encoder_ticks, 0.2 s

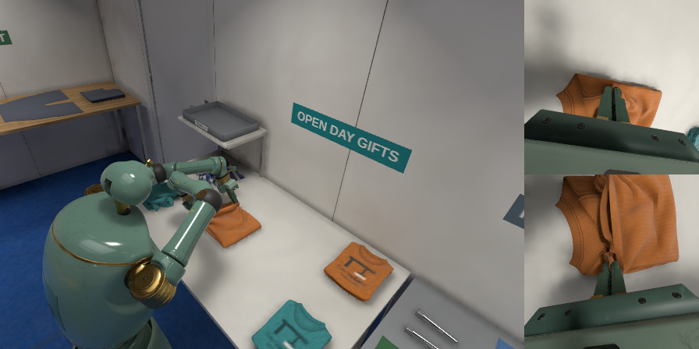R joints 129 -19 -108 80 -121 108 55, 499 106 56, 38 -28 -88, 4 -95 32, 3. L joints 94 28 -65 83 106 -98 -94, 668 103 58, 25 -34 -91, 6 -93 36, 3. Torso joints 154. Base. Camera -6 -822 997, 56 61 -56, 76 -64 5
3518,1827,822,2955,673,3277,2673,3,3121,2370,1312,2992,3258,931,979,3,154,0,0,2048

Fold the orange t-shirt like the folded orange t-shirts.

3513,1825,823,2947,674,3274,2670,1,3115,2376,1318,2993,3259,937,970,1,154,0,0,2048
